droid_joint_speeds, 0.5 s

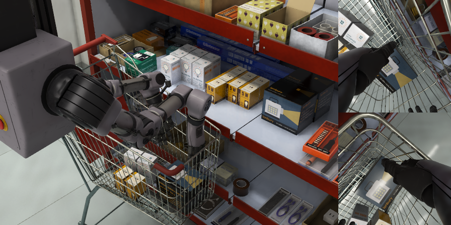R joints 36 -15 49 -2 -89 101, 568 -67 345, -5 72 -69, -8 -69 -72, 40, tips 68 88 87, 30 138 102, 5 148 108, -20 140 103, -43 118 90. L joints 43 -13 35 22 -76 93, 598 -4 355, -2 -93 -38, 0 -38 93, 28, tips 56 -104 74, 30 -140 101, 5 -153 102, -20 -145 97, -44 -119 89. Torso joints 485. Base. Camera -452 -921 1417, 60 55 -57, 66 -75 -3

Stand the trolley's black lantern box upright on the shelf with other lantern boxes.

[0.00, 0.00, 0.01, 0.00, -0.01, 0.00, 0.58, 0.000, 0.000, 0.000, 0.000, 0.000, 0.000, 0.000, 0.000, 0.000, 0.000, 0.000, 0.000, 0.000, 0.000, 0.000, 0.00, 0.00, 0.00, 0.00, 0.00, 0.00, 0.70, 0.000, 0.000, 0.000, 0.000, 0.000, 0.000, 0.000, 0.000, 0.000, 0.000, 0.000, 0.000, 0.000, 0.000, 0.000, -0.092, 0.000, 0.000, 0.000]
